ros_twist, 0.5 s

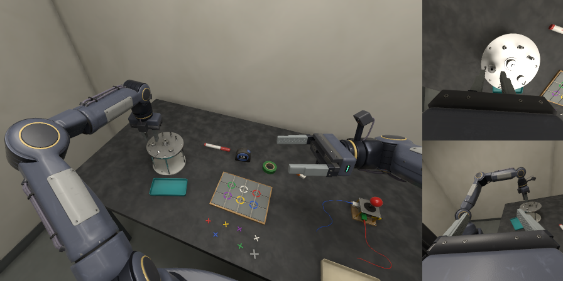R 400 -58 380, -22 97 -7, 95 20 -22, 110. L 536 433 172, 7 3 -100, 19 -98 -2, 34. Camera 52 25 721, 69 21 -70, 29 -96 0

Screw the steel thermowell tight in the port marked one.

right_twist: {linear: {x: -0.001, y: -0.001, z: 0.000}, angular: {x: 0.00, y: 0.00, z: 0.00}}
right_gripper: {position: 0.110}
left_twist: {linear: {x: -0.077, y: -0.037, z: 0.103}, angular: {x: 0.24, y: -0.51, z: 0.00}}
left_gripper: {position: 0.034}
